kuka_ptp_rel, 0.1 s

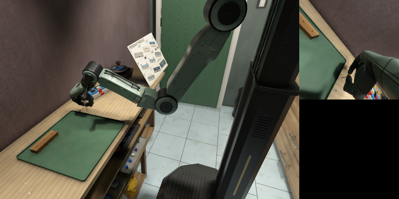R joints -17 21 100 -21 -87 4, 674 109 55, 1 -28 -96, 100 5 0, 0, tips 22 41 128, 25 68 130, 8 53 81, -13 50 71. Torso joints 612. Base. Camera 65 713 585, 32 -78 -54, -93 -37 -2

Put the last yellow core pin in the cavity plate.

PTP_REL {A1 1.22, A2 0.84, A3 1.24, A4 1.61, A5 -1.15, A6 -2.78}
GRIP(0.2)
